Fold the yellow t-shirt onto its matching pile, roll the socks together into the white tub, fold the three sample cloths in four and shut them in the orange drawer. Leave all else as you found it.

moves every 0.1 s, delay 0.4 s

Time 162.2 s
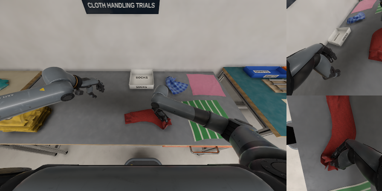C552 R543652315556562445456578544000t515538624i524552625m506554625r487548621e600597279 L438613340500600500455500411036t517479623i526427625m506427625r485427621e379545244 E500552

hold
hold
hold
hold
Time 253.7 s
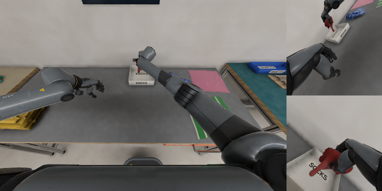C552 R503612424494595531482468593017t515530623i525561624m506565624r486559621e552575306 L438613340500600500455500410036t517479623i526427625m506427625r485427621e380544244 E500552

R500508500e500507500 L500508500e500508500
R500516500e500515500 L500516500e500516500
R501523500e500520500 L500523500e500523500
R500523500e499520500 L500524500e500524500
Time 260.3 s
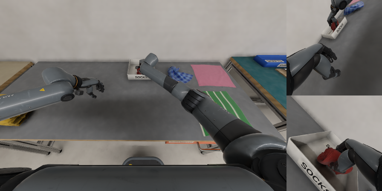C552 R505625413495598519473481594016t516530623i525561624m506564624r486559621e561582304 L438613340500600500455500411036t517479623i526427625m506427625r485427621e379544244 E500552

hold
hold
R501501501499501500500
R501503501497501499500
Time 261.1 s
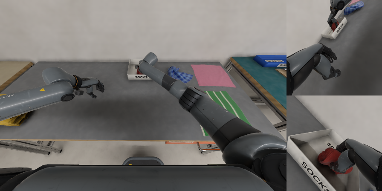C552 R505626414496599514474486595016t516530623i525561624m506564624r486559621e558580305 L438613340500600500455500411036t517479623i526427625m506427625r485427621e379544244 E500552

hold
R501501501i500496500m500499500r500500501
R500501502t501496501i501507502m500508502r499511502
Rt501477502i502525502m500519502r498525502
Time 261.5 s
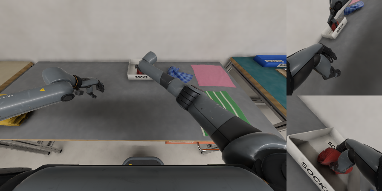C552 R505627414498599510473489596016t516530623i525561624m506564624r486559621e555578306 L438613340500600500455500411036t517479623i526427625m506427625r485427621e379544244 E500552

R499500501t501467501i503533500m500532500r497536499
R499500502t500469499i503528499
Rt500483498m500516498r499516498
R500499501t500494499m500505499
R500499502
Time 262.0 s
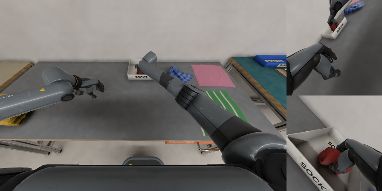C552 R505627414498599510474490596032t517523624i526571626m506573626r485571623e554577306 L438613340501600500455500411036t517479623i526427625m506427625r485427621e379544244 E500552

hold
R500500502
hold
R500500501500500501500
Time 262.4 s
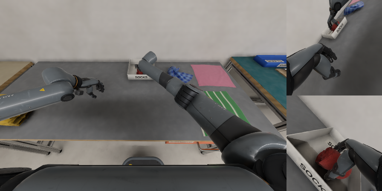C552 R505628415498599510474489596088t517494624i528598625m506599624r483598621e553576306 L438613340501600500455500411036t517479623i526427625m506427625r485427621e379544244 E500552

R499500501
R499499502
R499499502
hold
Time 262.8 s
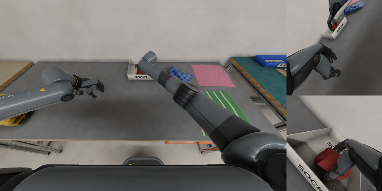C552 R505628416498599510474490596088t517494624i528599625m506599624r483599621e551575306 L438613340500600500455500411036t517479623i526427625m506427625r485427621e379544244 E500552

R500500501
R501500502
R500500502
hold
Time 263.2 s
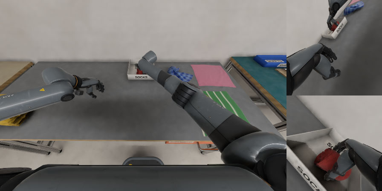C552 R504627416497599510474489596088t517494624i528599625m506599624r483599621e549574306 L438613340500600500455500411036t517479623i526427625m506427625r485427621e379544244 E500552

hold
hold
hold
R500498500t500498500i500502500m500502500r500502500
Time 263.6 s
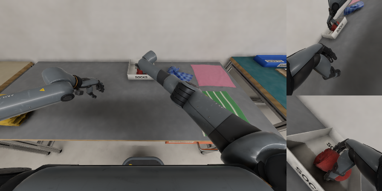C552 R504628417497599510474489596088t517494624i528599625m506599624r483599621e547573306 L438613340500600500455500411036t517479623i526427625m506427625r485427621e379544244 E500552

R500495500
R500491500m500502500
R500490500
R501488500501500500500
R501486499
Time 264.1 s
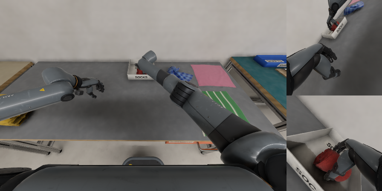C552 R504627417497599510474489596089t517494624i528599625m506599624r483599621e547573306 L438613340500600500455500411036t517479623i526427625m506427625r485427621e379544244 E500552

R500484498
R500481498501500500500
R501477497502501500500
R502474496502501500500e519499501
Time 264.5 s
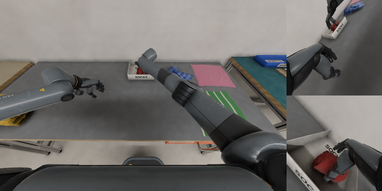C552 R504623417497599511474489596092t517492623i529601625m506601624r483601621e550573307 L438613340501600500455500411036t517479623i526427625m506427625r485427621e379544244 E500552

R503474494502502501500
R504476492501503501500
R508481489500504500500
R513484486500505500500
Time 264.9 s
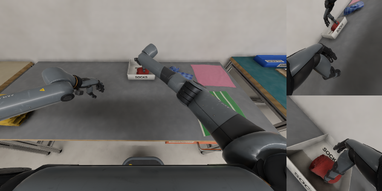C552 R504615416497599513474487596092t517492623i529601625m506601624r483601621e556573307 L438613340501600500455500411036t517479623i526427625m506427625r485427621e379544244 E500552

R519486483500505500500
R525488480499506500500
R529490478499507500500
R532492477499508500500
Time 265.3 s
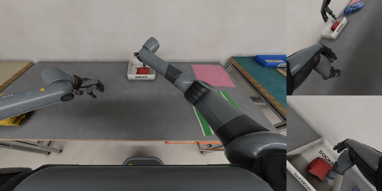C552 R506604413497599515478485596092t517492623i529601625m506601624r483601621e563574308 L438613340501600500455500411036t517479623i526427625m506427625r485427621e379544244 E500552

R533494477499508500500
R532496477498508499500
R530498478498507499500e524506487
R526499482499506500500e522504488
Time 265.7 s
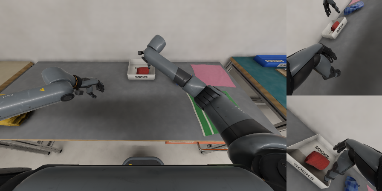C552 R516599405498599516488484598092t517492623i529601625m506601624r483601621e575579304 L438613340501600500455500411036t517479623i526427625m506427625r485427621e379544244 E500552

R516500490499504500500
hold
R499500500 L499500500
hold
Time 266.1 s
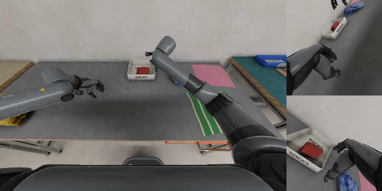C552 R530597395500599515499485599092t517492623i529601625m506601624r483601621e587583298 L438613340501600500455500411036t517479623i526427625m506427625r485427621e379544244 E500552

hold
R501500500
R506500500500499500500t500506500i500495500m500494500r500495500
R514500500499497500500t500511500i499490500m500488500r501490500
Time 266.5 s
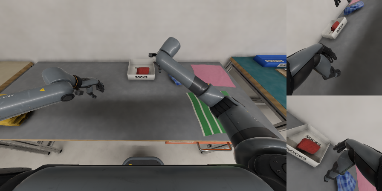C552 R534597392500599514503486599092t517492623i529601625m506601624r483601621e590584296 L438613340500600500455500410036t517479623i526427625m506427625r485427621e379544244 E500552

R522501499498494500500t500511500i499490499m500488500r501489500
R527501499498493500500t500510499i499491499m500488500r501489500
R531502499499493500500t500511500i499490500m500488500r501489500
R532502500499492500500t500513500i499487500m500488500r501489500
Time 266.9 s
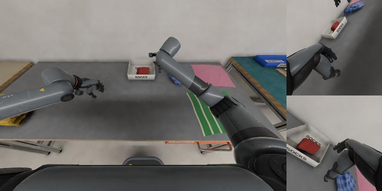C552 R535597392501599514502486599089t517494624i528599625m506600624r483600621e591584296 L438613340501600500455500411036t517479623i526427625m506427625r485427621e379544244 E500552

R534504499498491500500t500512500i499488500m500488500r501488500
R535504499497490500500t500510500i499494500m500495500r500495500
R536505500497490500500t500502500i500495500m500496500r501494500
R537506500498489500500t500502500
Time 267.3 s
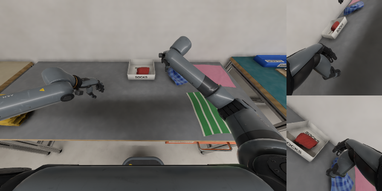C552 R546598392500599512492488599060t517508623i527585625m506583624r484585621e598583292 L438613340501600500455500411036t517479623i526427625m506427625r485427621e379544244 E500552

R538508500498489500500
R540510501497488499500t501511498i500494499m500496499
R540513502497487499500t500502500i500498500m500499500
R539516503497487499500i500501500
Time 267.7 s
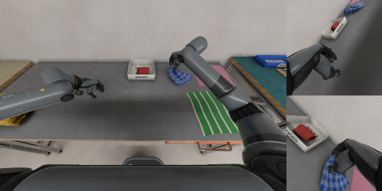C552 R561600392498600508478492597037t517520624i526574625m506573624r485575621e606581287 L438613340501600500455500411036t517479623i526427625m506427625r485427621e379544244 E500552

R536518504497488498500m500502501
R530518504498490498500m500501500
R522517503499492499500t500499500
R514517503499494500500
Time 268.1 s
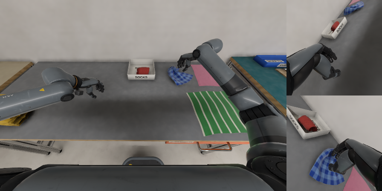C552 R578604392498600504460496592027t517526623i526569624m506570624r485572621e611579284 L438613340501600500455500411036t517479623i526427625m506427625r485427621e379544244 E500552

R508516503499495500500
R505516503500497499500
R503515502500498499500
R502514502500498500500
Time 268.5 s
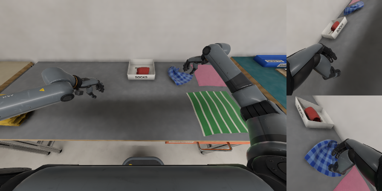C552 R591612393500600500446500584033t517523624i526572625m506571624r485572621e610577286 L438613340500600500455500410036t517479623i526427625m506427625r485427621e379544244 E500552

R502513502
R501512502
R500508501
R500503501
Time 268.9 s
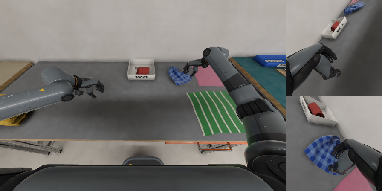C552 R593619394500600499442501581033t517522624i526572625m506571624r485572621e608577288 L438613340500600500455500410036t517479623i526427625m506427625r485427621e379544244 E500552

hold
hold
hold
R500503500
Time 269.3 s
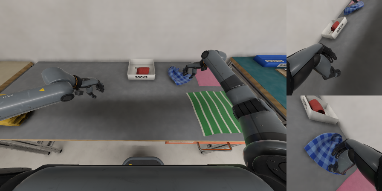C552 R594624395500600499441500581033t517522624i526572625m506571624r485572621e606578289 L438613340500600500455500411036t517479623i526427625m506427625r485427621e379544244 E500552

R499505501
R498507502
R498508503501499500500
R498508503
R498506502
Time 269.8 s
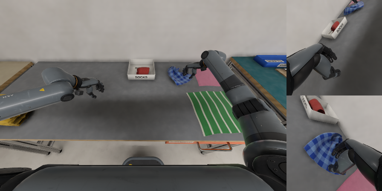C552 R594624396500600500441500581033t517522624i526572625m506571624r485572621e606578289 L438613340500600500455500411036t517479623i526427625m506427625r485427621e379544244 E500552

R499503501
hold
hold
hold
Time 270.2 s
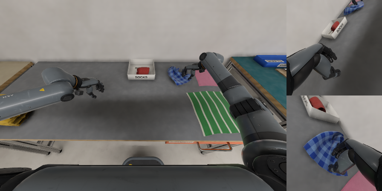C552 R593628397500600500440500580033t517522624i526572625m506571624r485572621e604579290 L438613340500600500455500411036t517479623i526427625m506427625r485427621e379544244 E500552

hold
R500501500
R500504500
R500506500
R500507500
R500507500
R500507499
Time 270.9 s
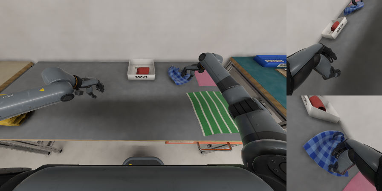C552 R593629397500600500440500580033t517522624i526572625m506571624r485572621e604579290 L438613340500600500455500411036t517479623i526427625m506427625r485427621e379544244 E500552

hold
hold
R501506500
hold
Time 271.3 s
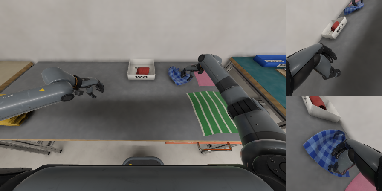C552 R593631397500600501440499580033t517522623i526572625m506571624r485572621e603580291 L438613340501600500455500411036t517479623i526427625m506427625r485427621e379544244 E500552

R500505500
R501505500
hold
Rm500501501
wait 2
Rt500503500i500497500m500497500r500496500
R500504500t500505500i500496500m500495500r501494500
Ri500496500m500495500r501494500
R499505501t500505500i500496500m500495500r501494500
R499505502t500504500i500496500m500495500r501494500
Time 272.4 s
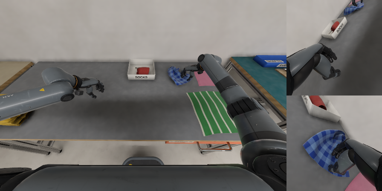C552 R593631398500600501440500580033t517522623i526572624m506571625r485572621e603580291 L438613340501600500455500411036t517479623i526427625m506427625r485427621e380544245 E500552

R499504502t500504500i500496500m500495500r501494499
R499504502t500505500i500496500m500495500r501494499
R499505501t501505500i500496500m500495500r501494500
R499505501t501505500i500496500m500495500
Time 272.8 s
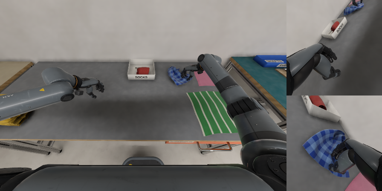C552 R593631398500600501440500580025t516525624i525567624m506566625r486565621e602580291 L438613340501600500455500411036t517479623i526427625m506427625r485427621e379544244 E500552

R499505501t501505500i500495500m500495500r500495500
R499505502t500505500i500495500m500495500r501494500
R498505502t500506500i500495500m500495500r501494500
Rt500506500i500495500m500494500r500495500
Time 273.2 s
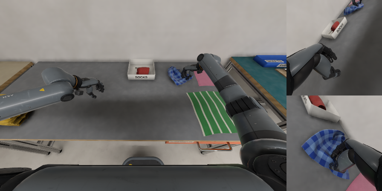C552 R592631399500600500440500580015t516529624i525562625m506559625r487557621e602579292 L438613340501600500455500411036t517479623i526427625m506427625r485427621e379544244 E500552

R499505501t501506500i500495500m500494500
R499505501t501507500i499495500
R499505501t501503499i499494499
Rt501513496i499494498m500495498
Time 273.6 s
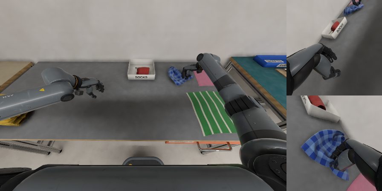C552 R592630399500600501440500580005t516534624i524556625m506553625r487550621e601579293 L438613340501600500455500411036t517479623i526427625m506427625r485427621e380544244 E500552

Rt503527489i499486494m500491495
Rt506540481i498480490m500488493
Rt506543479i498478489m500487493
Rm500487492
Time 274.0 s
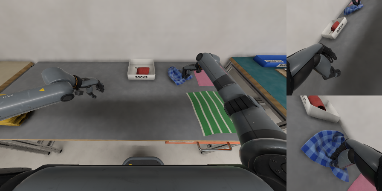C552 R591630400500600501440500580000t516535625i524552625m506550626r487548621e600579294 L438613340501600500455500411036t517479623i526427625m506427625r485427621e380544244 E500552

hold
hold
R501496500
R500487500499501500500
R499478500
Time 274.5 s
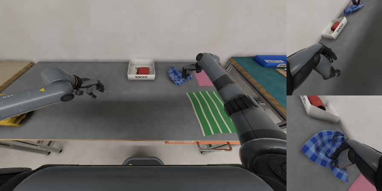C552 R591630400500600501440499580000t516537625i524551625m506550626r487548621e600579294 L438613340501600500455500411036t517479623i526427625m506427625r485427621e380544244 E500552

R497473498499501500500
R497471498
R496471498500502500500
R494470497500504500500
R492468495500505500500
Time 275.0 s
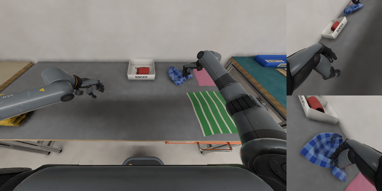C552 R590625399500600500441500581000t516537625i524551625m506551626r487548621e601578293 L438613340500600500455500411036t517479623i526427625m506427625r485427621e379544244 E500552

R489467491499506500500
R488467489499507500500
R486469488500508500500
R484471487500509501500
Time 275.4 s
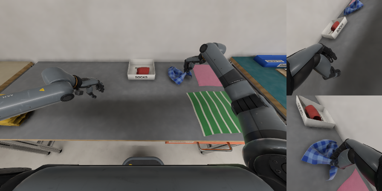C552 R589613398500600500444500583000t516537625i524551625m506551626r487548621e605575292 L438613340500600500455500411036t517479623i526427625m506427625r485427621e379544244 E500552

R483474486500510501500
R482478486500509500500
R480481486500509500500
R479483486499510500500
